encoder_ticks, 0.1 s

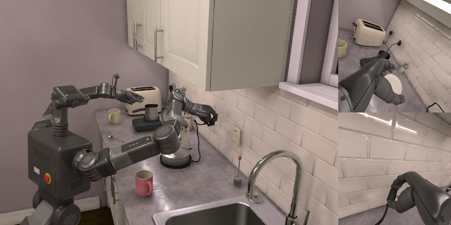R joints 126 45 -99 81 -133 87 -75, 672 -384 235, 57 -8 -82, 33 -89 32, 34, tips 14 21 124, 23 70 126, 6 71 125, -10 43 56, -22 41 51. L joints 120 39 -84 105 58 -66 143, 604 60 267, 52 -76 -40, -77 -61 16, 80, tips 15 1 124, 24 -94 126, 6 -94 126, -10 -41 66, -22 -39 60. Torso joints 200. Base. Camera -587 -1195 800, 71 62 -33, 65 -76 0
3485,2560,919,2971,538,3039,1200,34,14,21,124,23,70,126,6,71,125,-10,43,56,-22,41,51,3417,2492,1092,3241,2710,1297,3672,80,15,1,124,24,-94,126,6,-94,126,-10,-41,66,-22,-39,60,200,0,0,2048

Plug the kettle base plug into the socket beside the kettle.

3494,2568,920,3019,501,2982,1169,19,18,58,110,21,51,120,5,52,118,-10,43,56,-21,41,51,3396,2466,1111,3199,2730,1350,3646,80,15,1,124,24,-94,126,6,-94,126,-10,-41,66,-21,-39,60,200,0,0,2048
